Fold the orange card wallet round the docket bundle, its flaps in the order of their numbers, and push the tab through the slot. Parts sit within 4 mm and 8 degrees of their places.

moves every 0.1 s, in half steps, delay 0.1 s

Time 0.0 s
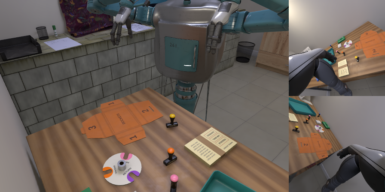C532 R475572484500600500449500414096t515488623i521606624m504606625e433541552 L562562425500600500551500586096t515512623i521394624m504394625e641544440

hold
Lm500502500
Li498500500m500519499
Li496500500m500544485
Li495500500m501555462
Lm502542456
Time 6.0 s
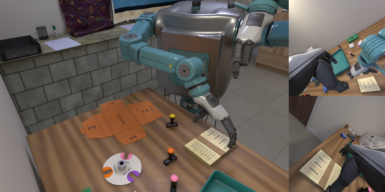C532 R554619373500600498561498421096t515475616i521618616m504618618e487569444 L564562375500600500551500586048t515496624i515410625m506456574e643544390

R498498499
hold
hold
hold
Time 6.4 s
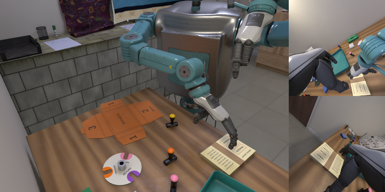C532 R554619373501600498561498421096t515475616i521618616m504618618e488569444 L564562375500600500551500586048t515496624i515410625m506456574e643544390

B501508500
B503521500
B505529500
B505527500
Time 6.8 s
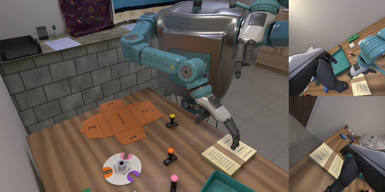C532 R557618371501600498561498421096t515475616i521618616m504618618e491569441 L566561373500600500551500586048t515496624i515410625m506456574e646544388

B503515500
hold
hold
hold
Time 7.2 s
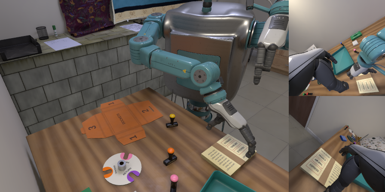C532 R563619365501600498561498421096t515475616i521618616m504618618e497569436 L573562367500600500551500586048t515496624i515410625m506456574e652544383

hold
hold
hold
R510510490
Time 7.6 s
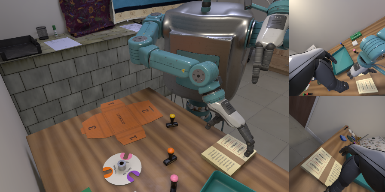C532 R563619366501600498561498421096t515475616i521618616m504618618e496569436 L572562368500600500551500586048t515496624i515410625m506456574e652544383

R522524482501500498500
R518540486
R506548495
R498546499
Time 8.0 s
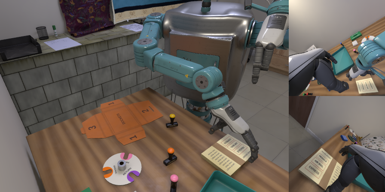C532 R566624363501600499561498421096t515475616i521618616m504618618e501572436 L573562368500600500551500586048t515496624i515410625m506456574e652544383

R498538499
R500522500
hold
hold
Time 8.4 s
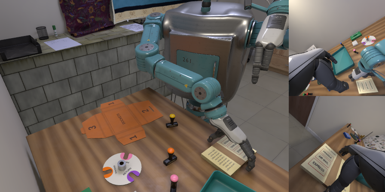C532 R566631363501600499561498421096t515475616i521618616m504618618e503576436 L573562368500600500551500586048t515496624i515410625m506456574e652544383

Rt500502501i500499501m500498502
Rt500509505i500493505m500492505
Rt500512507i500489507m500488507
Rt500511506i500488507m500488506
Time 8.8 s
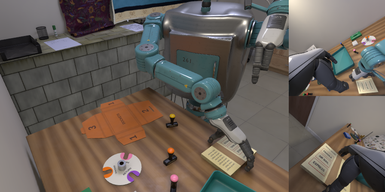C532 R566631363501600499561498421096t515479619i521615619m504614621e502576436 L572562368500600500551500586048t515496624i515410625m506456574e652544383

Rt500507503i500488505m500488503
Rt500502501i500488503m500489501
Rt500507502i500498500m500501500
Rt500518505i500496501m500501500
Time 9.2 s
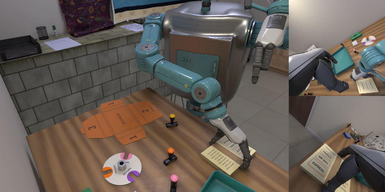C532 R566631363501600498561498421096t515483621i521603624m504602625e502576436 L573562368500600500551500586048t515496624i515410625m506456574e652544383

Rt501530507i500492503m500498501
Rt501529506i500487504m500493501
Ri499482505m500489502
hold
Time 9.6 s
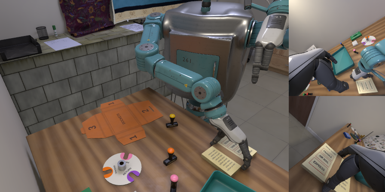C532 R566631363501600499561498421096t515489623i521607624m504607625e502576436 L572562368500600500551500586048t515496624i515410625m506456574e652544383

hold
R500498500m500490501
R500490500
R500478500
R500468500
